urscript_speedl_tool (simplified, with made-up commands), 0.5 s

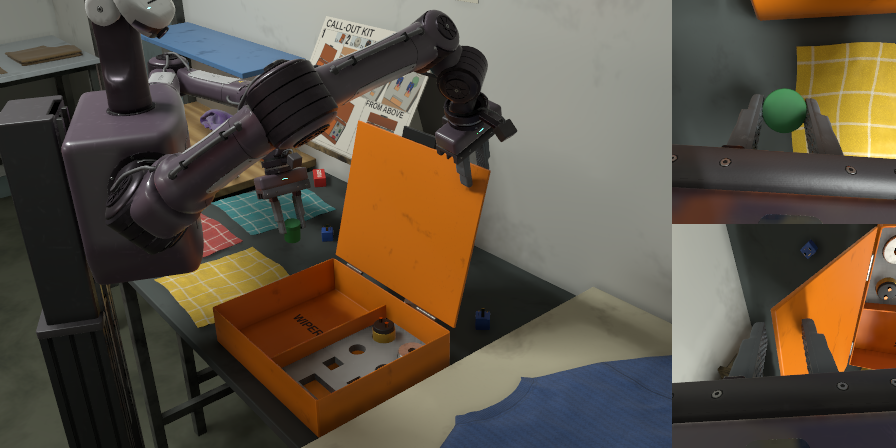R 210 512 1182, 17 93 34, -76 34 -56, 32. L -139 743 1470, 16 94 -30, -88 0 -47, 36. Base. Camera 1646, -2 45 89, 100 6 0

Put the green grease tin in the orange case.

right: speedl(in_tool([0.001, 0.000, 0.000, 0.00, 0.00, 0.00]), a=5)
right: rq_move(182)
left: speedl(in_tool([0.198, 0.025, 0.051, -0.01, -0.01, 0.00]), a=5)
left: rq_move(178)
set_base([0.000, 0.000, 0.000])
